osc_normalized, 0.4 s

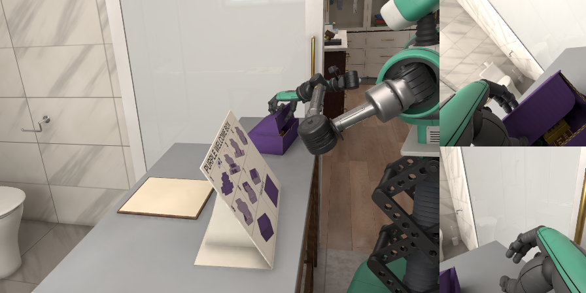R 525 -203 137, 65 36 -67, 70 -63 33, 28, tips 15 25 124, 23 69 125, 6 68 125, -10 40 66, -22 40 58. L 541 10 124, 38 0 -92, -92 7 -38, 45, tips 15 -15 124, 24 -75 125, 7 -74 125, -10 -41 62, -21 -40 56. Base. Camera -102 1460 645, 50 -78 -38, -85 -52 -8

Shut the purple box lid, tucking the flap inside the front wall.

[0.049, -0.138, 0.053, -0.052, 0.107, 0.117, 0.40, 0.000, 0.000, 0.000, 0.000, 0.000, 0.000, 0.000, 0.000, 0.000, 0.000, 0.000, 0.000, 0.005, -0.008, 0.011, -0.039, -0.008, -0.097, 0.019, -0.239, -0.008, 0.37, 0.000, 0.000, 0.000, 0.000, 0.000, 0.000, 0.000, 0.000, 0.000, 0.000, 0.000, 0.000, 0.000, 0.000, 0.000, 0.000, 0.000, 0.000]
